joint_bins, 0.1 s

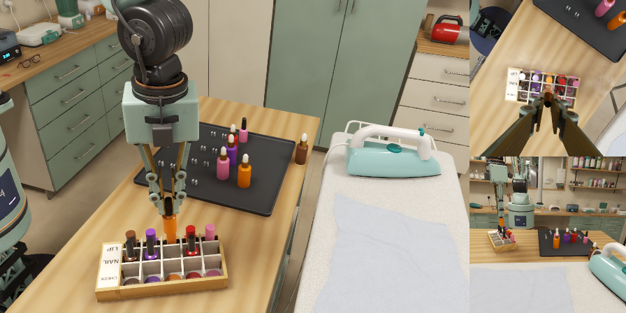R joints 5 28 117 0 36 -121, 677 -55 205, 0 0 -100, 89 45 0, 14. Torso joints 148. Camera 956 -569 729, -22 78 -58, 95 30 4

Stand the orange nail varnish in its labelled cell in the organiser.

128 132 130 128 122 128 14 128
